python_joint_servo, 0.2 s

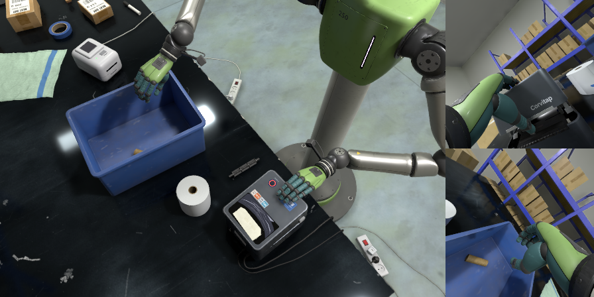R joints 94 68 -102 101 -138 34 -137, 653 -362 305, 41 -12 -91, 89 26 37, 38, tips 15 20 124, 21 73 125, 4 74 125, -13 74 121, -27 76 109. L joints 10 41 -53 111 -69 -49 102, 526 149 143, 83 -8 -56, -55 4 -83, 96, tips 15 12 123, 21 -106 124, 4 -106 126, -13 -106 122, -28 -105 102. Camera 985 386 1225, -34 -40 -85, -74 68 -3
right.servo_j([1.638, 1.187, -1.780, 1.766, -2.400, 0.602, -2.387])
right.gripper.move(0.038)
right.move_thumb(0.015, 0.020, 0.124)
right.move_index(0.021, 0.073, 0.125)
right.move_middle(0.004, 0.074, 0.125)
right.move_ring(-0.013, 0.074, 0.121)
right.move_little(-0.027, 0.076, 0.109)
left.servo_j([0.166, 0.709, -0.926, 1.940, -1.198, -0.861, 1.783])
left.gripper.move(0.096)
left.move_thumb(0.015, 0.012, 0.123)
left.move_index(0.021, -0.106, 0.124)
left.move_middle(0.004, -0.106, 0.126)
left.move_ring(-0.013, -0.106, 0.122)
left.move_little(-0.028, -0.105, 0.102)

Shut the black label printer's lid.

right.servo_j([1.638, 1.186, -1.781, 1.764, -2.397, 0.601, -2.390])
right.move_thumb(0.015, 0.019, 0.124)
right.move_middle(0.004, 0.073, 0.125)
left.servo_j([0.156, 0.758, -0.917, 2.059, -0.980, -0.890, 1.609])
left.move_thumb(0.016, 0.011, 0.124)
left.move_index(0.021, -0.105, 0.125)
left.move_ring(-0.013, -0.107, 0.122)
left.move_little(-0.028, -0.104, 0.102)
